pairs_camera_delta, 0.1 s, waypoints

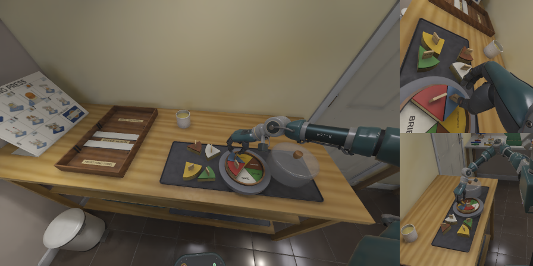R 170 84 633, -3 71 70, -86 -38 35, 24, tips 15 27 124, 24 66 126, 7 67 125, -10 41 62, -22 39 55. Base. Camera 1599, 0 -70 -71

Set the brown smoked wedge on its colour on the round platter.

position x=-69 y=-32 z=+19 rotation rx=+0.5 ry=-7.2 rz=-8.5 grip=+1 thumb thumb_x=+0 thumb_y=+0 thumb_z=+0 index index_x=-1 index_y=+1 index_z=+0 middle middle_x=-1 middle_y=+1 middle_z=+0 ring ring_x=+0 ring_y=+0 ring_z=+3 little little_x=+1 little_y=+0 little_z=+2 | base forward=+0 left=+1 turn_left=+0.0
